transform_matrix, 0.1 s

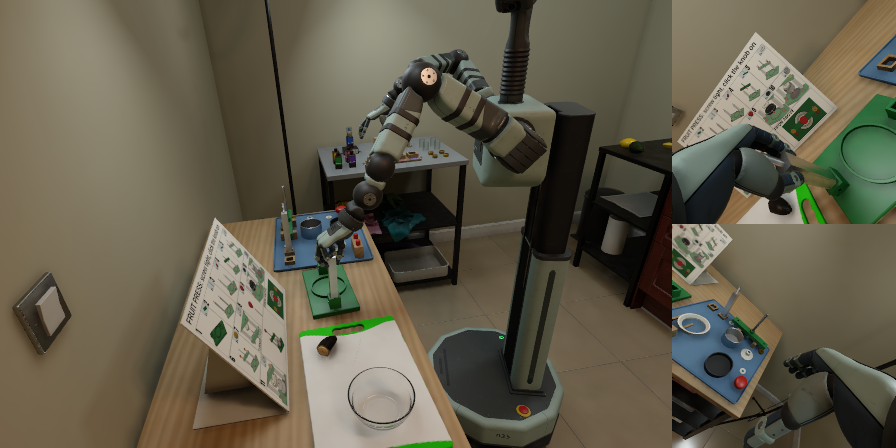R 464 -234 1157, 6 10 -99, 98 17 8, 81, tips 13 -10 103, 18 89 104, 3 90 105, -11 90 102. L 534 393 997, 2 -1 -100, -93 -37 -1, 15, tips 12 -24 105, 20 -52 105, 6 -52 105, -8 -37 47. Base. Camera 347 1217 1529, 18 -88 -45, -98 -16 -7
right matrix: -0.175 0.983 0.059 0.464 0.980 0.168 0.103 -0.234 0.092 0.076 -0.993 1.157; gripper: 0.081; thumb: 0.013 -0.010 0.103; index: 0.018 0.089 0.104; middle: 0.003 0.090 0.105; ring: -0.011 0.090 0.102
left matrix: 0.372 -0.928 0.020 0.534 -0.928 -0.372 -0.010 0.393 0.017 -0.015 -1.000 0.997; gripper: 0.015; thumb: 0.012 -0.024 0.105; index: 0.020 -0.052 0.105; middle: 0.006 -0.052 0.105; ring: -0.008 -0.037 0.047
base: 0.000 0.000 0.000

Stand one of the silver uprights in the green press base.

right matrix: -0.175 0.983 0.059 0.465 0.980 0.168 0.103 -0.233 0.092 0.076 -0.993 1.157
left matrix: 0.371 -0.928 0.019 0.534 -0.928 -0.372 -0.011 0.393 0.017 -0.014 -1.000 0.997; gripper: 0.016; thumb: 0.012 -0.023 0.105; index: 0.020 -0.053 0.105; middle: 0.005 -0.053 0.105
